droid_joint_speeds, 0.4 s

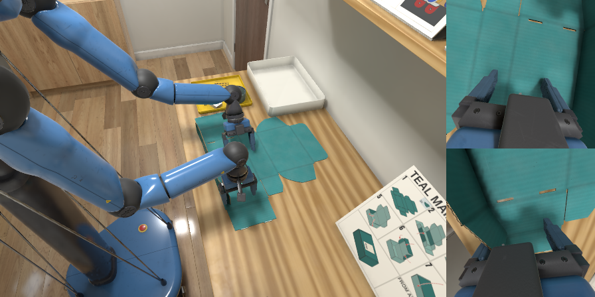R joints -10 11 84 -1 -91 -80, 511 -138 32, 7 0 -100, 100 1 7, 94. L joints -4 29 49 31 -77 -91, 587 64 20, 1 -50 -86, -100 -1 0, 94. Torso joints 749. Base. Camera 323 -628 867, 18 64 -75, 96 -28 -2

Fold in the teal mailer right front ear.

[0.10, 0.27, -0.40, 0.35, 0.17, -0.09, 0.00, 0.00, 0.00, -0.01, 0.00, 0.00, -0.01, 0.00, 0.000, 0.000, 0.000, 0.000]
